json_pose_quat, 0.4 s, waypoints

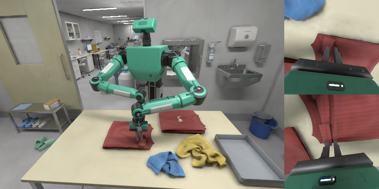R 402 111 75, -1 3 -100, 39 -92 -3, 15. L 593 185 74, -1 1 -100, 38 -92 -1, 15. Base. Camera 1149 507 679, -80 -42 -42, -45 89 -4
{"right": {"position": [0.402, 0.111, 0.075], "rotation": [0.014, -0.980, -0.198, 0.003], "gripper": 0.015}, "left": {"position": [0.593, 0.185, 0.074], "rotation": [0.007, -0.981, -0.194, 0.003], "gripper": 0.015}, "base": [0.000, 0.000, 0.000]}

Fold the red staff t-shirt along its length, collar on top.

{"right": {"position": [0.411, 0.094, 0.074], "rotation": [0.024, -0.980, -0.198, 0.003], "gripper": 0.010}, "left": {"position": [0.598, 0.167, 0.072], "rotation": [-0.001, -0.981, -0.195, 0.002], "gripper": 0.011}}
